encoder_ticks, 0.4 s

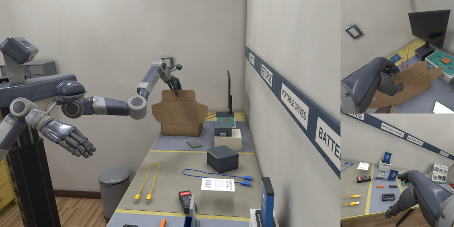R joints 11 69 -46 108 33 -93 58, 506 35 283, 24 38 -89, 94 13 31, 96, tips 15 -12 123, 21 106 124, 4 106 125, -13 107 122, -28 104 102. L joints 51 87 53 64 -65 -76 17, 180 820 277, 17 21 -96, 49 -86 -10, 30, tips 15 -24 125, 21 -69 126, 4 -69 125, -12 -70 122, -27 -72 109. Torso joints 585. Base. Camera 1327 -306 656, -71 64 -30, 69 73 -6
2178,2836,1519,3282,2423,985,2706,96,15,-12,123,21,106,124,4,106,125,-13,107,122,-28,104,102,2629,3041,2654,2772,1307,1185,2240,30,15,-24,125,21,-69,126,4,-69,125,-12,-70,122,-27,-72,109,585,0,0,2048

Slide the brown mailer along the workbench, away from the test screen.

2178,2836,1519,3282,2423,985,2706,96,15,-12,123,21,106,124,4,106,125,-13,107,122,-28,104,102,2629,3041,2654,2773,1307,1183,2238,21,15,-29,125,21,-63,126,4,-65,125,-12,-65,122,-27,-67,109,585,0,0,2048
